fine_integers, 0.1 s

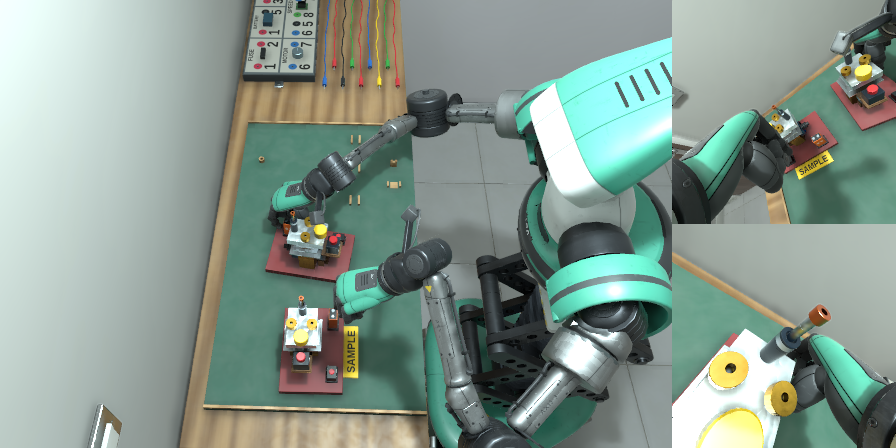R 612 -90 51, 0 2 -100, 98 -18 -1, 24, tips 15 20 124, 15 74 125, 6 43 75, -10 40 65, -21 39 60. L 466 170 183, 0 0 -100, -100 0 0, 0, tips 21 -44 80, 18 -47 124, 6 -44 75, -10 -40 66, -22 -38 60. Base. Camera 485 662 1157, 2 -57 -82, -100 -3 0
61198,-9006,5094,-23957,-20069,-137,2374,1492,1999,12410,1519,7400,12550,597,4345,7471,-967,4009,6526,-2097,3936,5963,46604,17025,18270,22177,-22238,29,0,2095,-4403,8021,1764,-4727,12439,615,-4369,7451,-994,-3983,6613,-2219,-3844,5980,0,0,0

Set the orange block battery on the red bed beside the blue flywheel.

61239,-9103,7525,-23950,-20073,-146,2589,1545,1824,12409,1511,7545,12545,591,4365,7512,-975,4015,6500,-2139,3925,5899,46610,17026,18265,22175,-22239,28,0,2114,-4434,8039,1746,-4834,12503,666,-4327,7435,-1002,-3952,6628,-2210,-3852,6014,7,6,2
